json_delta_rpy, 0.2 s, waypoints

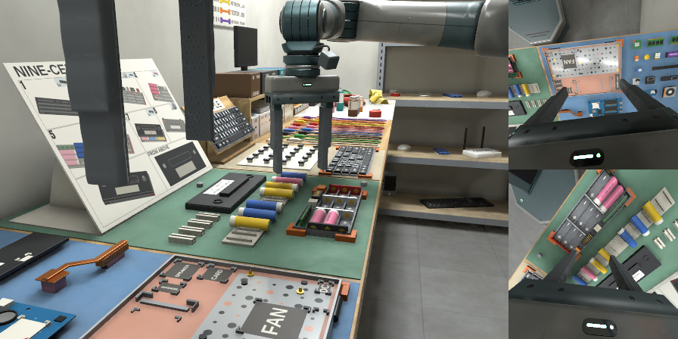R 519 -18 70, 0 0 -100, 85 53 0, 80. L 530 496 214, 0 0 -100, 0 100 0, 128. Base. Camera 376 781 277, 27 -93 -26, -96 -28 -1

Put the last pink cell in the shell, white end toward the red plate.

{"right": {"position": {"x": 28.7, "y": -48.5, "z": -2.9}, "rotation": {"roll": -0.1, "pitch": 0.0, "yaw": -23.0}}, "left": {"position": {"x": 0.0, "y": 0.2, "z": 0.1}, "rotation": {"roll": 0.0, "pitch": 0.1, "yaw": 0.0}}, "base": {"forward": -0.1, "left": 0.0, "turn_left": 0.0}}
